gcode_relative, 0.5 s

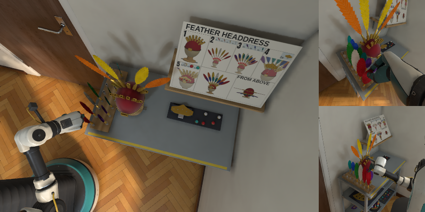R 436 -420 275, 40 9 -91, 28 -96 3, 0, tips 15 37 125, 17 50 125, 6 44 68, -10 41 60, -21 40 55. Base. Camera 207 -776 1171, 28 -2 -96, -2 -100 1

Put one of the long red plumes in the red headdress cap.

G91 G1 X-0.4 Y-1.5 Z28.9 A0.1 B-0.5 C-0.5 S0.0
M100 (middle) 0.0 0.1 -2.9
M100 (ring) 0.1 1.0 -1.6
M100 (little) -0.8 0.6 -2.7
